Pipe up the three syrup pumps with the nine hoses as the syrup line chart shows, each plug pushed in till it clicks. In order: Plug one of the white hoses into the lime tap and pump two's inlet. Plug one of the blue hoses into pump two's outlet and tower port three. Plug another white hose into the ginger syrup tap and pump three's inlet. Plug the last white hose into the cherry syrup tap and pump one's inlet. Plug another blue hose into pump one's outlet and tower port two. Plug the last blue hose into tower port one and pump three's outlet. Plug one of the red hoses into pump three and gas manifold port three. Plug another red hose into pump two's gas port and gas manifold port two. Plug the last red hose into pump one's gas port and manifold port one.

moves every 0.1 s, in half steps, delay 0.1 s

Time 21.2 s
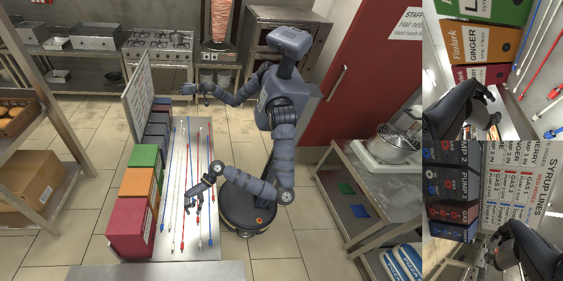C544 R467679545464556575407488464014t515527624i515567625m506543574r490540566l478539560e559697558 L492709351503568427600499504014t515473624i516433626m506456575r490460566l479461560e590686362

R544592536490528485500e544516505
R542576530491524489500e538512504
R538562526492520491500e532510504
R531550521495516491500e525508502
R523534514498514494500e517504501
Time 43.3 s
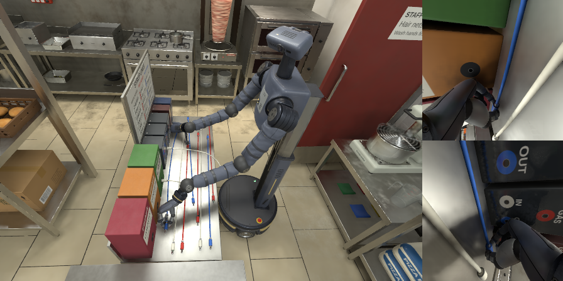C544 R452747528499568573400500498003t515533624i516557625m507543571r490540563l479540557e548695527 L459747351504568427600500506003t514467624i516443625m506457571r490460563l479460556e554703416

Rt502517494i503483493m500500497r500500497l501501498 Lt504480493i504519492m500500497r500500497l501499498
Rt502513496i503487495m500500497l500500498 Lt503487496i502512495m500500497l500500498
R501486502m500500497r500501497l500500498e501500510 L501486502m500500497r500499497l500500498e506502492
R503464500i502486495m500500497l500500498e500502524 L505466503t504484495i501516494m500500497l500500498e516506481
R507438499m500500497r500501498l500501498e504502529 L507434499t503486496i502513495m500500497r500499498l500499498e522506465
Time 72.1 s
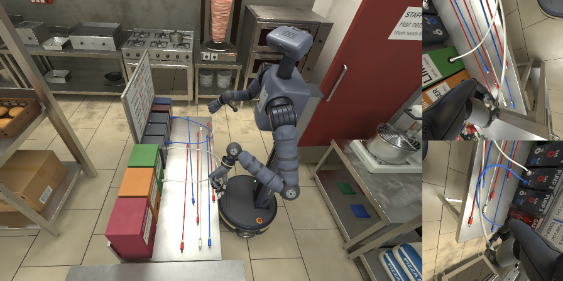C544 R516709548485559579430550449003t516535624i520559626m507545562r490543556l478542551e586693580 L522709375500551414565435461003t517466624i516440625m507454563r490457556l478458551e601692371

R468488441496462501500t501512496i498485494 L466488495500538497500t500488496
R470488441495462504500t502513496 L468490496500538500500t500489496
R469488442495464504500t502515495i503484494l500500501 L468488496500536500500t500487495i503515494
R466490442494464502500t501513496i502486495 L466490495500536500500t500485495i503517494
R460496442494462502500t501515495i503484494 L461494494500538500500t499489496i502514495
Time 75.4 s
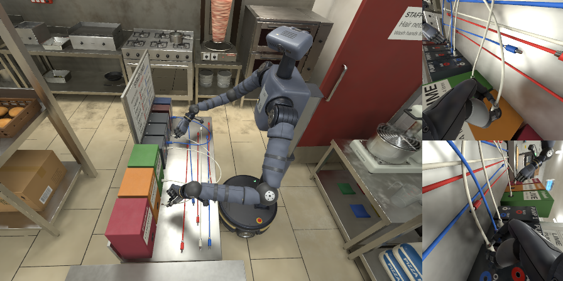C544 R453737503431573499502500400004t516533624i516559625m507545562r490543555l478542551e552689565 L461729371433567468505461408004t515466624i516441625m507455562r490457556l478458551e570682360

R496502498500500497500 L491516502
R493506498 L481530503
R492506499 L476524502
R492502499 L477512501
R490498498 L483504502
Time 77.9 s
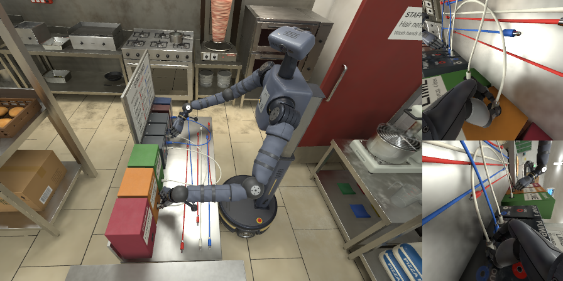C544 R446737504434574491513500401000t518538623i516561626m507545563r490543555l478542551e542685559 L451733370434571475494462408001t518462622i517439625m507454562r490457556l478458551e554681366

hold
hold
R479502503501508502500 L479502497500492506500
R495502497501518502500 L495506504499484508500
R500502494500518503500 L500506506499484508500
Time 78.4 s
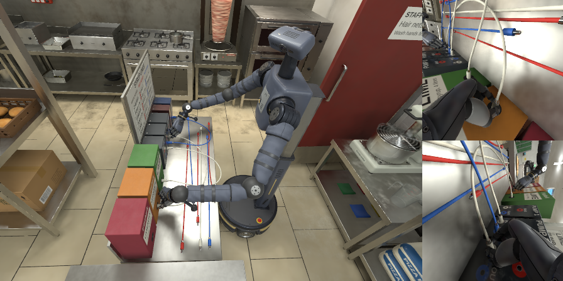C544 R446737504434575493511501401000t519539622i516562626m507545563r490543555l478542551e542685559 L450733370433570473497461408000t519461622i517438625m507454562r490457556l478458551e554681366

R499502496 L498504504
R496500498498504501500 Lt503466481
R496500498t504534481
hold
Rt504533483i508460479 Lt504467483i507537480
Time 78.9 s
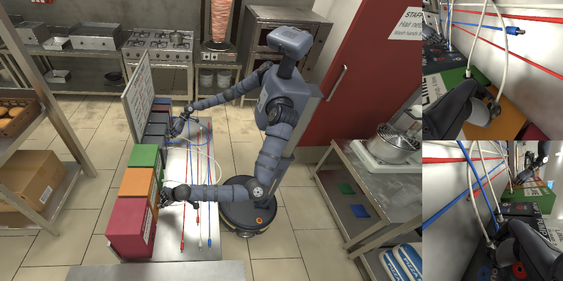C544 R446737504433574497504500400000t517538623i516562626m507545563r490543555l478542551e545687561 L451733370433568470502461408001t517462622i516438625m507455562r490457556l478458551e558683365

Rt501517493i503479492 L497502503t501483493i502519493
R499500498t499500500i500501500 L500502503t500501500i501500500
R502500499t500499500i500502500 L501502502t500501500i501498500
R503500500t500498500i500503500 L503502500t501502500i501497500
R506500500t500498500i500503500 L506502500
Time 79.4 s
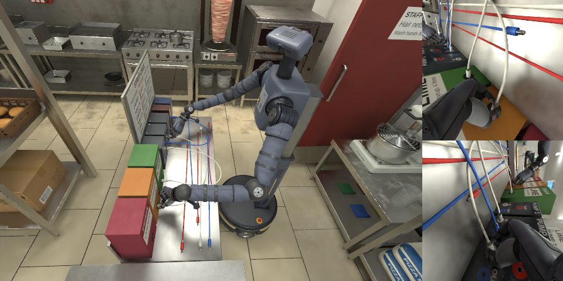C544 R446737503432574497504500400004t517535623i515564626m507545563r490543555l478542551e546687561 L451734371433568470503461408005t517465623i516437625m507455562r490457556l478458551e559683365

R507500499t500499499 L507500502
R518492500i500501500 L517490501t500499499i500502500
R533480501i500499500 L533478501
R548462506500504500500i500499500 L548462498501494502500
R558444509500512500500t499497501m500499505r500498504l500499504 L559446494505488503500t500502500m500500501r500500501l500500501
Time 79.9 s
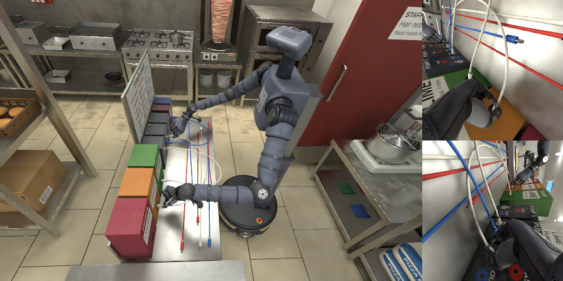C544 R452734504432574498504500400007t517534622i515566626m507545563r490543555l478542551e549687565 L456731371433568469503461408005t518465622i516437625m507455562r490457556l478458551e563682362

R553436512500522500500t499496502i500499500m500499504r500499503l500499503 L551442488509480508500t499504501i499499500m500501505r500502504l500502504
R536438514501530502500m499499508r500498507l501498506 L534448481511472509500t498504502m500502507r500501504l500501503e554496486
R523442517501536502500t499498501m499500504r500499504l500500503 L522456476513466510500m500501504r500502506l501502505
R518446518503538500500i500499499m499501504l500500503 L517458477513466510500t499502501m500502504l500500503
R521454521503538500500m500500502r500500502l500500502 L519462476512466511500t499501500m500501504r500500504l500500503
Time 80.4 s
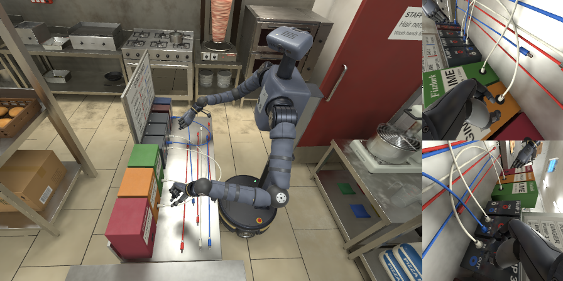C544 R463718508433573516478501402010t516530624i515565626m506544570r490541562l478540556e560690572 L467716366437566460529472408008t516470624i515436625m507456568r490459561l478460556e579679356

R525464523501538502500m500500502r500500502 L523470472509466511500r500500502l500500502
R529478525501538502500m500500502r500500502 L529480470509464511500r500500502
R529492528501538502500m500500502r500500502l500500501 L529492467508464509500m499499502r500500502l501500501
R529504528501538502500 L530504464507464508500r500500502l501500501
R530512529503538500500 L531510463505464509500e535540549
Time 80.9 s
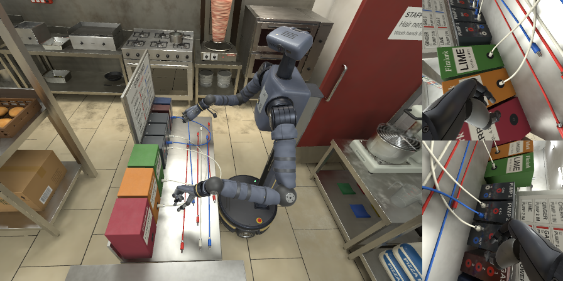C544 R471711516442572539445501416009t516530624i515564625m506544573r490541565l478540559e568697566 L475711357446565446559484421009t515470624i515436625m506457573r490460565l478460558e590684360

R532514531503538500500r500500501l501499501 L534512463505464509500l500501501e531544555
R532514531504538502500 L534512463505464509500m500500501
R532516531504538502500 L533512461505464509500
R530514529501536502500 L531512463505464509500
R530516529501536502500 L531514463504464507500
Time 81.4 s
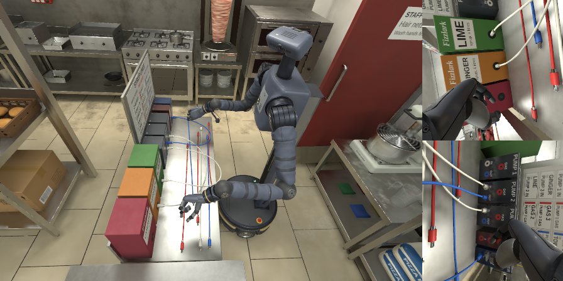C544 R480714526459571558419501441009t516530624i515564625m506544574r490540566l479539560e578704558 L485714346461565434584495446009t515470624i515436625m506457574r490460566l478461560e598694373

R532518531503538500500 L531514460504464507500
R532524531503538500500 L531520460504462507500
R530530532503536500500 L531530460504462505500
R530540532503536500500 L531542460504462502500
R530550532503536500500e518502490 L531550460504464499500e473524563
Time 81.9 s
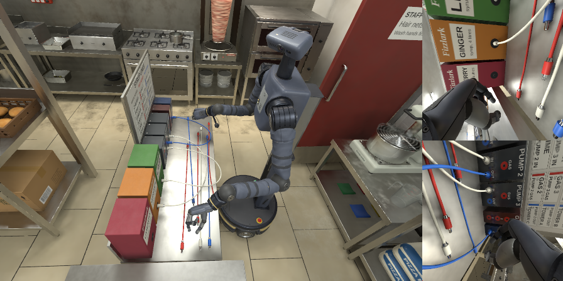C544 R489721535481569570404501473009t516530624i515564625m506544574r490540566l479539560e586707549 L494720334482566427598502478009t515470624i515436625m506457574r490460566l478461560e598703389

R526552530503534503500e510498502 L527554464503468497500e474516546
R522546526501528502500e509500498 L522548470502472496500e484508522
R515530514500518500500 L516532481500482497500e492504507
R507512505 Le498502501
L502502499
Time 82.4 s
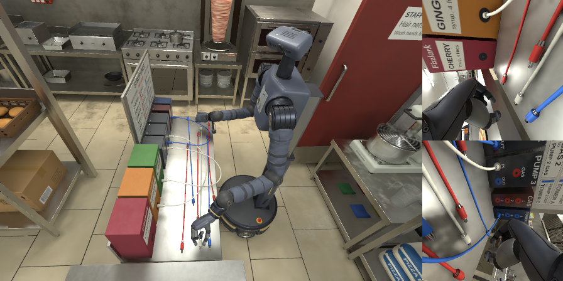C544 R496732541498569573400500498009t516530624i515564625m506544574r490540566l479539560e590708547 L501732326501568427600500502009t515470624i515436625m506457574r490460566l478461560e594706398

hold
hold
hold
hold
R501520492 L501522507e507498499
R501544483e494498502 L500544516e513498500
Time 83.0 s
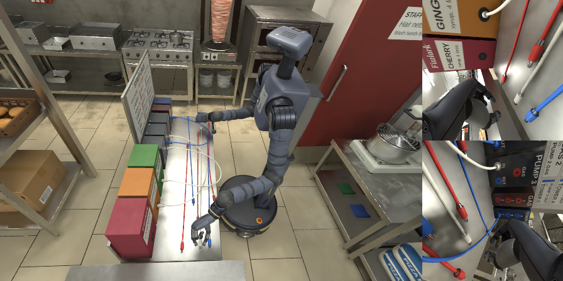C544 R496732542498568573400500498009t516530624i515564625m506544574r490540566l479539560e590708547 L501732326501568427600500502009t515470624i515436625m506457574r490460566l478461560e594706398

R501554480e488496510 L503554519500498500500e512500505
R500550482e490498501 L503552519e511498501
R500538482500500500500 L501540520e511498498
R501526480 L500524518e507500499
R501516486e495500497 L500516513e504500499
